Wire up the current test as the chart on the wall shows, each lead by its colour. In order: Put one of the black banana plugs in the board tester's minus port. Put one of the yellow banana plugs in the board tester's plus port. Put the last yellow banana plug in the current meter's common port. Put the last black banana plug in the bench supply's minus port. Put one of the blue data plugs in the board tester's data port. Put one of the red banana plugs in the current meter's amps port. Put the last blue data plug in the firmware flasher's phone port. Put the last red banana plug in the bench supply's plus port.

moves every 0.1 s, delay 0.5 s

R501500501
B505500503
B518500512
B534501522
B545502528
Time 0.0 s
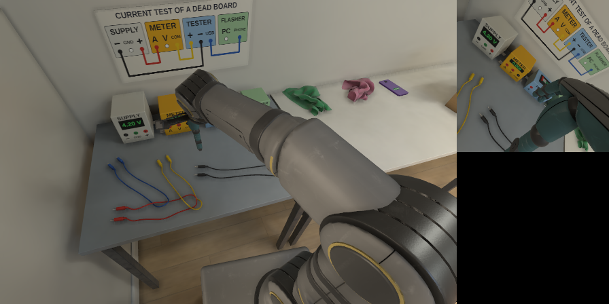C549 R481601354500600500482500598080t513490603i518589604m503590605e535546265

B547502529
B539502525
B524501516
hold
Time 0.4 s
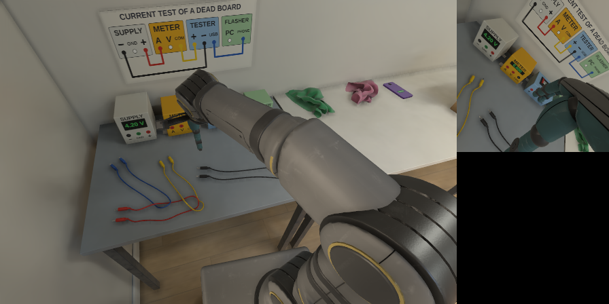C549 R481600354500600500482500598080t513490603i518589604m503590605e534546267

hold
hold
hold
hold
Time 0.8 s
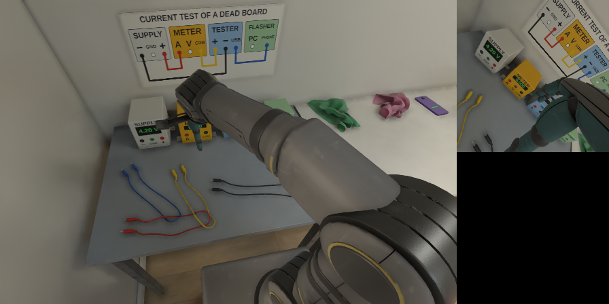C549 R482601353500600500482500598080t513490603i518589604m503590605e535546264

hold
hold
hold
Ri498500500m500490501
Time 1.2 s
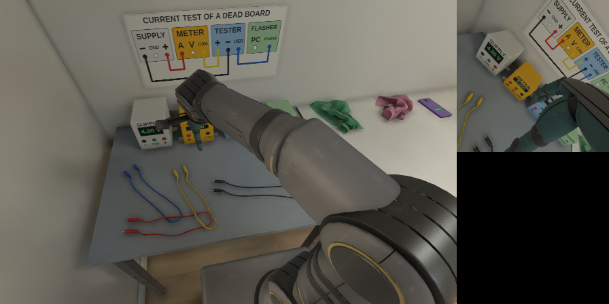C549 R481601354500600500482500598080t513490603i518589604m503590605e535546266

Ri497500500m500463490
Ri496500500m501450470
Ri497500500m502462462
Ri498500500m502482470
hold
Rm500498494
Rm500499495
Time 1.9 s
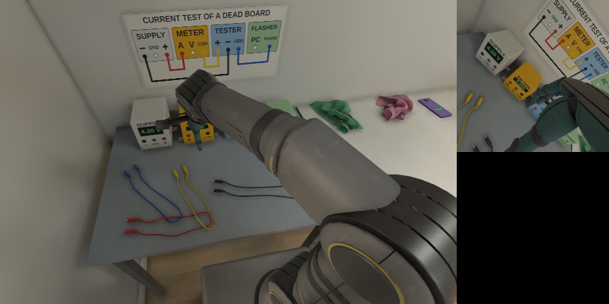C549 R481601354500600500482500598075t513490603i516589604m503565602e535546265

R502502502499500502500t500505501i500495501
R506507503498500507500t500509500i499491499m500500498
R512517506497499514500t500511496i500489495
R519532510496499521500t500513489i500487488
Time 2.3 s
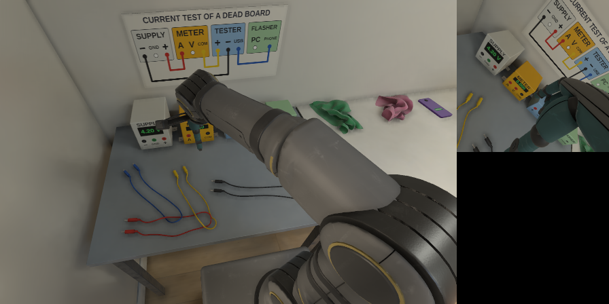C549 R481601354500600500482500598061t513490603i513589604m505537567e535546265

R522544512495499525500t500512487i500489488
R523550513496500524500t500511490i500490492
R523551513496500522500t501511495i501490497
R522551512497500519500t501510498i501491499
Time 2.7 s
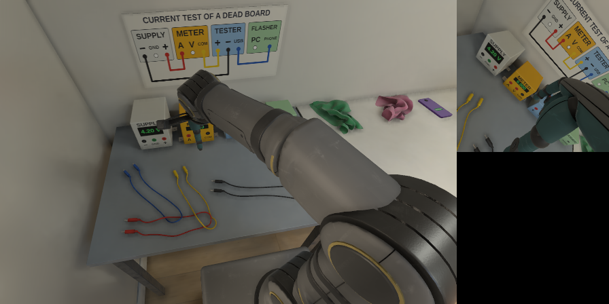C549 R482602354496600499482500598050t513496604i513581604m505536562e536546265

R521552512497500517500t501511500i501490500
R521553512497500517500t500504499i501495498m500500499
R521557513497500518500t499497500i500498500m500501500
R522561515498500520500t500501500i500498500m500501500e461525568
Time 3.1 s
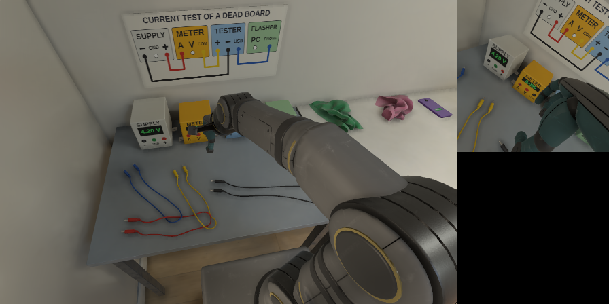C549 R487616357470595493480501598028t513511592i513567592m505536562e537546268

R522563515498501522500t500501500m500500501
R521562514498501522500t501503500
R518556512498501519500t501503500
R514548508498500515500t501509497i502490496m500500498
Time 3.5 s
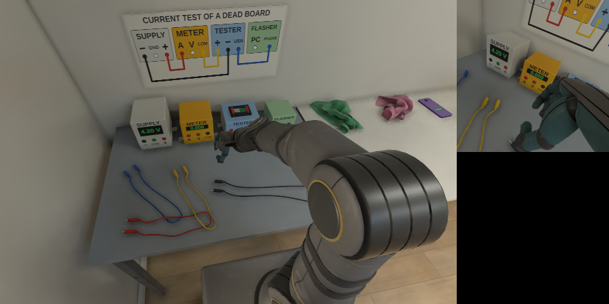C549 R494633360452587487479503598013t514521591i514557591m505536562e529548281

R509536504499500510500t500502500i500499500m500500499
R505524502t500505498i501495498m500500499
Rt500498501i499505502m500500501
hold
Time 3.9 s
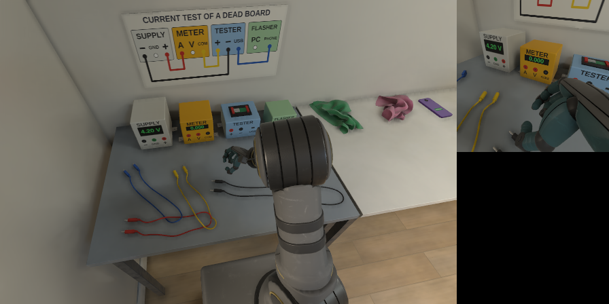C549 R500653364433573485479501598012t514521591i514555591m505537563e520561306

R500501500
hold
hold
R494501498499498500500
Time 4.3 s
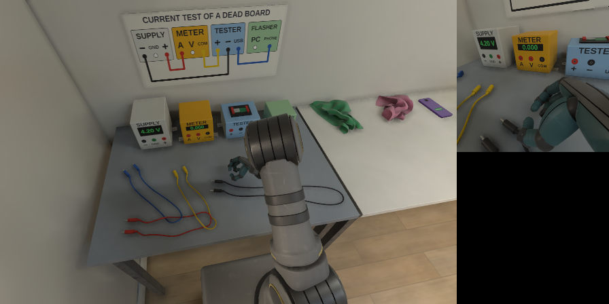C549 R502665366425565484478500598004t515527589i515551590m505537561e521571316

R487503497499497500500
R480508495499495500500
R477513494500495500500
R480518495500496500500
R485519496
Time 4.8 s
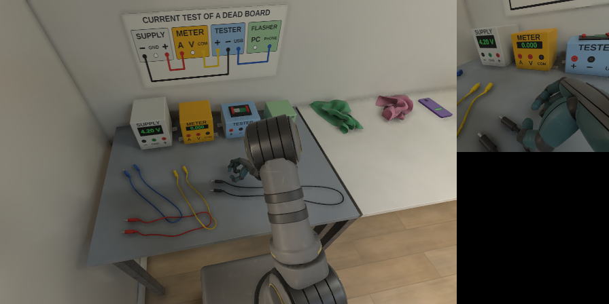C549 R502666366425564484479500598008t515525590i515555592m505537562e521571316

R492517498
R496512499
R499507500
hold
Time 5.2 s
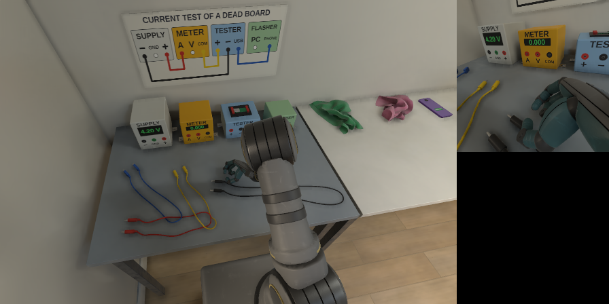C549 R496668364426564479474501596009t515524590i515555592m505537562e518573317

hold
Rt500503500i500497500
Rt500505500i500495500
hold
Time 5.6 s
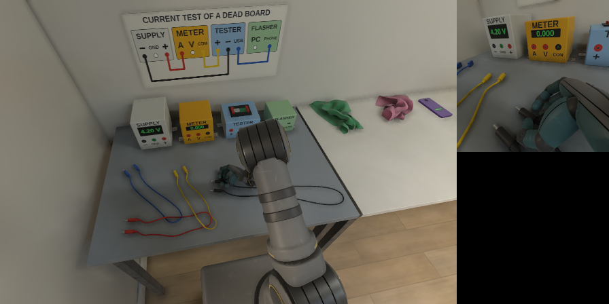C549 R493674363426564478472501596009t515524590i515555592m505537562e517576319

Ri501495500
Rt500497500i500499500
Rt500500499i501497498m500500499
Rt501503497i501495496m500500497
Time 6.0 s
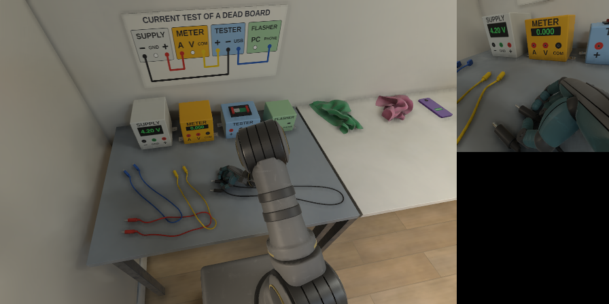C549 R493674363426564479472501596005t515527590i515553592m505537562e517577319

Rt501505497i501494496
Rt501506498i501494498m500500497
Rm500500497
Rt500503499i501497499
